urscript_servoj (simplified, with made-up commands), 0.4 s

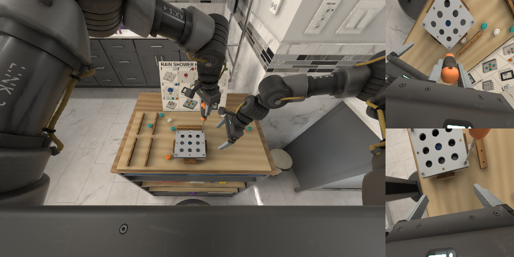R joints 98 36 -116 120 -44 -1 81, 448 -129 131, 1 42 -91, 100 -1 0, 110. L joints 121 -13 -124 84 -51 34 -52, 508 -51 245, 0 0 -100, 88 48 0, 33. Torso joints 822. Base. Head 0 54. Camera 122 1 647, 58 0 -81, 0 -100 0
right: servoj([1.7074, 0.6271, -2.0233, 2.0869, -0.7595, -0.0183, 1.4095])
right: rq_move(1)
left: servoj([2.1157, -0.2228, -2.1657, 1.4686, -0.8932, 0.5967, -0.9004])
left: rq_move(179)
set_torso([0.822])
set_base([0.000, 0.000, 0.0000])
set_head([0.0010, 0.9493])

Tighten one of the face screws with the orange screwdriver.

right: servoj([1.7088, 0.6265, -2.0229, 2.0839, -0.7602, -0.0143, 1.4091])
left: servoj([2.1065, -0.2270, -2.1680, 1.4592, -0.8973, 0.5996, -1.2763])
left: rq_move(255)
set_base([0.000, 0.000, -0.0003])
